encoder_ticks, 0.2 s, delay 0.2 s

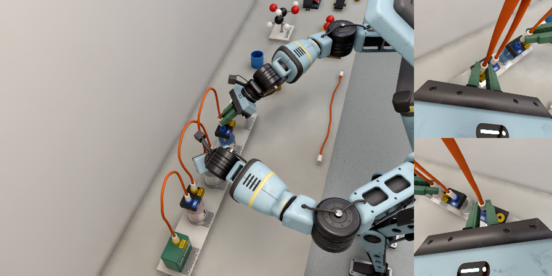R joints 117 -9 -91 52 -115 45 35, 685 187 203, 60 48 -64, 61 -79 -2, 14. L joints 118 58 -91 77 -67 49 -33, 675 347 199, 53 -49 -69, -68 -73 -1, 14. Torso joints 405. Base. Camera 292 925 1103, 35 -55 -76, -91 -41 -12
3380,1943,1016,2645,741,2554,2449,14,3394,2712,1010,2927,1291,2601,1672,14,405,0,0,2048

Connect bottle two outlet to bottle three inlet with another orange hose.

3364,1937,1009,2632,734,2541,2447,0,3378,2709,1009,2923,1290,2588,1663,0,405,0,0,2048
